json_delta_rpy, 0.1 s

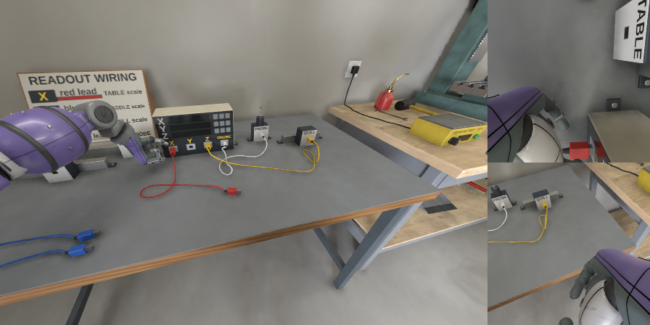R 439 -281 253, -25 56 -79, 88 -21 -43, 15, tips 17 26 107, 17 68 108, 6 44 75, -10 40 66. L 679 394 60, 81 -47 -36, 30 -20 93, 20, tips 16 -28 124, 18 -85 121, 6 -42 69, -10 -39 62. Base. Camera 205 17 381, 80 15 -58, 19 -98 0

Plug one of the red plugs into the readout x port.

{"left": {"position": {"x": -2.3, "y": -1.1, "z": 0.5}, "rotation": {"roll": 3.1, "pitch": 1.7, "yaw": -0.1}, "grip": 0.31, "thumb": {"thumb_x": 0.0, "thumb_y": -0.2, "thumb_z": -5.2}, "index": {"index_x": 0.2, "index_y": 3.2, "index_z": -0.8}}}
